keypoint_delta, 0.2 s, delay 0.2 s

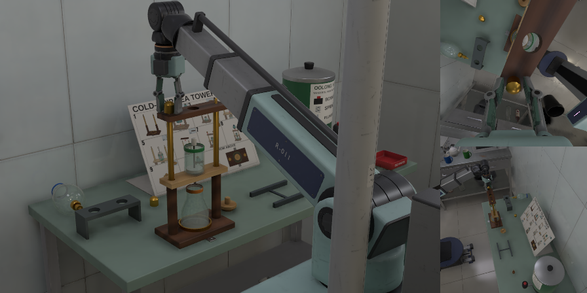R -130 411 1476, 0 100 0, 91 0 -41, 38. Base. Camera 791, 0 33 94, 100 0 0

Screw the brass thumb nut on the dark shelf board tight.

R501500500501500456494501544
